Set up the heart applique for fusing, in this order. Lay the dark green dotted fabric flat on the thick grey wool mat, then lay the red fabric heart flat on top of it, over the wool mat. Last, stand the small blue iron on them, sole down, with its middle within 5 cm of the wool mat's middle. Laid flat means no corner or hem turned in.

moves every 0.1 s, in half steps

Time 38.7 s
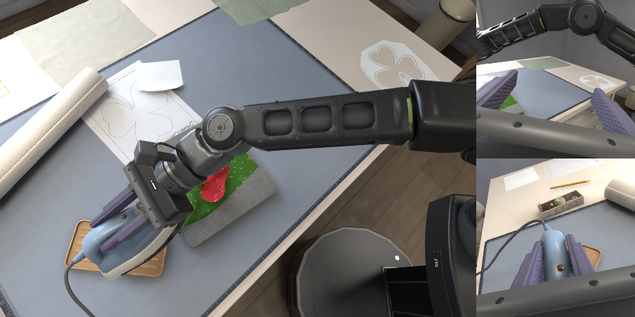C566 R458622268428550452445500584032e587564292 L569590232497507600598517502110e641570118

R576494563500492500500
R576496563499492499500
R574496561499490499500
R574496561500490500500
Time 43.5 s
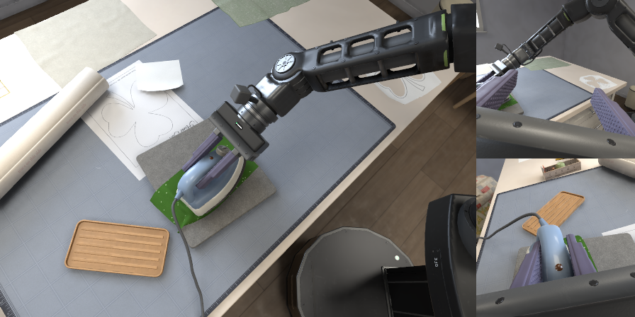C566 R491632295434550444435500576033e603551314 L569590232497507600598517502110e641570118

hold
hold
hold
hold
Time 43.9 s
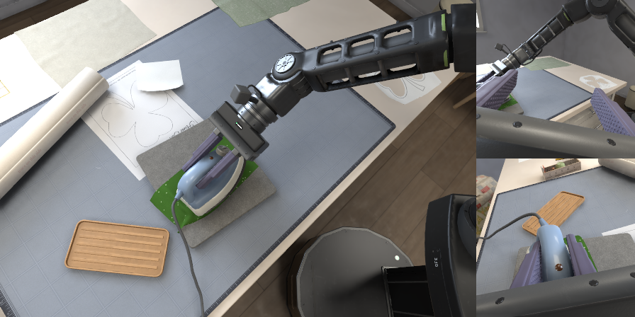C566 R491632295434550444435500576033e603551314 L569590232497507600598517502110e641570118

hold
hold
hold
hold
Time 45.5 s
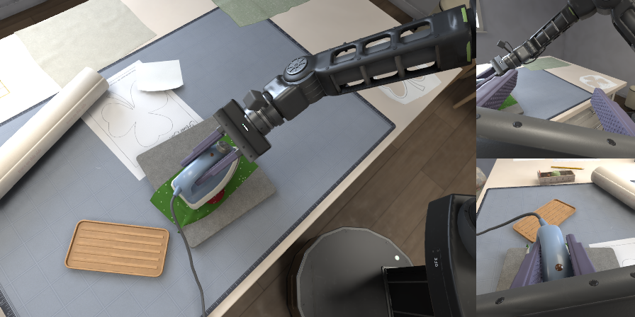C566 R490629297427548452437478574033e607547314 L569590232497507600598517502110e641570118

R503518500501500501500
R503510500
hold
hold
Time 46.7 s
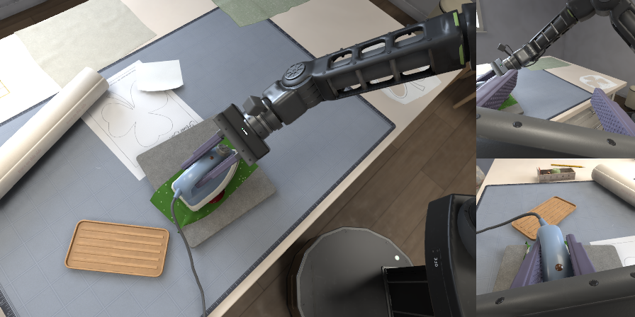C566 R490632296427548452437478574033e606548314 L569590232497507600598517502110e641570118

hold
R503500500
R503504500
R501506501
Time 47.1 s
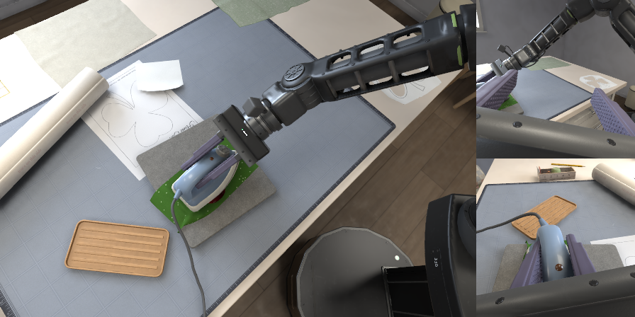C566 R490633296427548452437478574033e606548314 L569590232497507600598517502110e641570118

R501506501
R503506500
R503506500
R504506501
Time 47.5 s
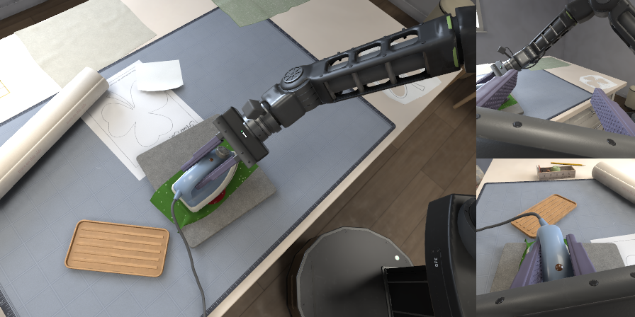C566 R490634296427548452437477574033e605549315 L570590232497507600598518502110e641570118

R504510501
R501498501500500500500
hold
hold
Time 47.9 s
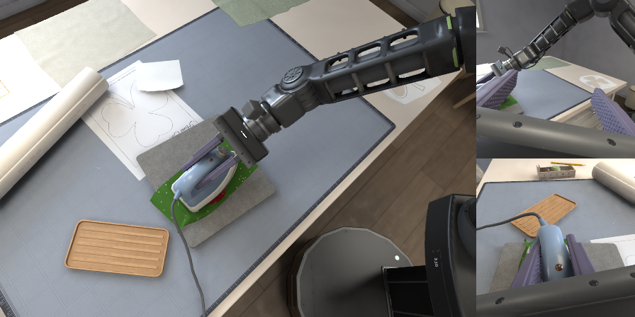C566 R489634296427548452437477574033e605549315 L569590232497507600598517502110e641570118

hold
hold
hold
R503498500500500500533
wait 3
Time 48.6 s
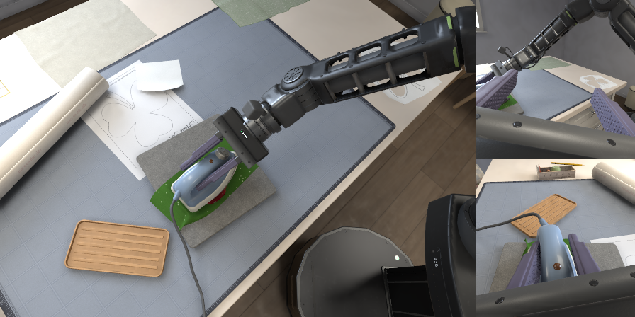C566 R490634296427548452437477574043e605549315 L570590232497507600598517502110e641570118

hold
hold
hold
hold
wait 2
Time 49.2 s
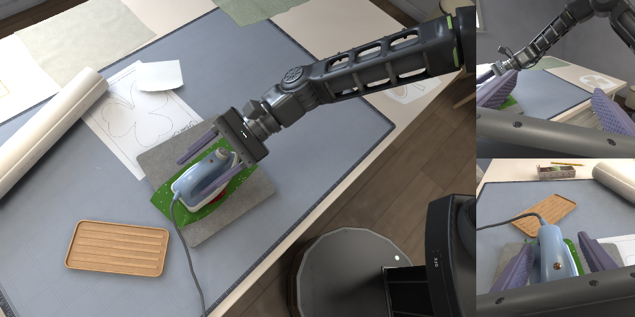C566 R490634296427548452437477574066e605549315 L569590232497507600598517502110e641570118

R507478504
R513454507
R520438511
R526432517499500499500
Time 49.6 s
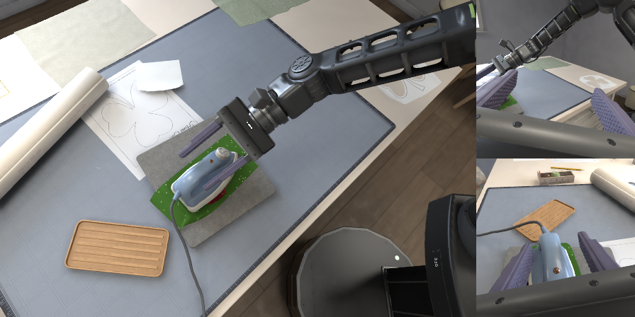C566 R492626298427548452437477574066e610545315 L570590232497507600598517502110e641570118

R531436522498504490500
R537446525498508479500
R544452526498512473500
R548456530497512472500
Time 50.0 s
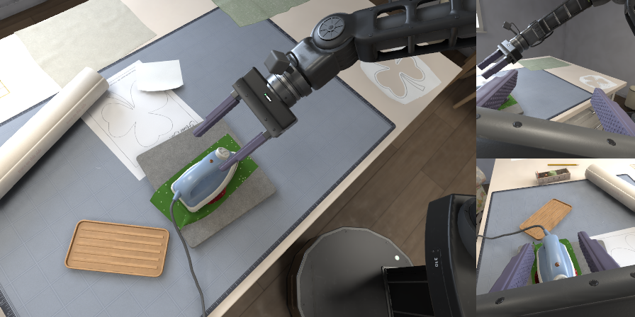C566 R500613303431557456439486578066e620537313 L569590232497507600598517502110e641570118

R550460532497512472500
R546464531498512473500
R537470522500508480500
R526480514500506486500
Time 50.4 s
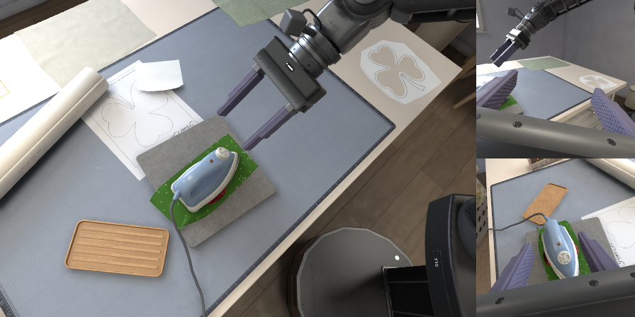C566 R509606309439568460444498583066e628533311 L570590232497507600598517502110e641570118

R514490508
R506498503500500497500
hold
hold
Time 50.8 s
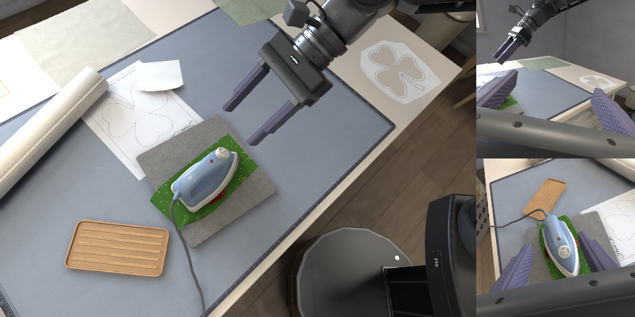C566 R511605310441570461445500584066e628533311 L569590232497507600598517502110e641570118

hold
hold
hold
R501498501
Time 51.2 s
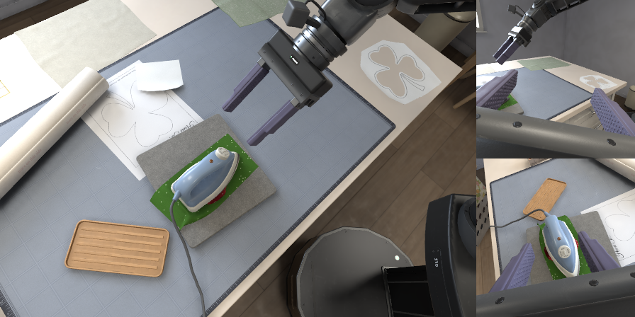C566 R511605310441570461445500584066e628533311 L570590232497507600598517502110e641570118

hold
hold
hold
hold
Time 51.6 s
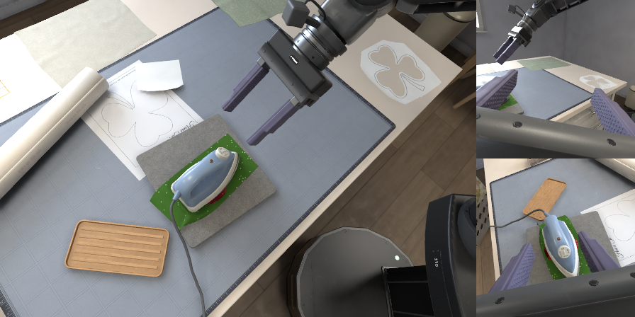C566 R511605310441570461445500584066e628533311 L570590232497507600598517502110e641570118

done
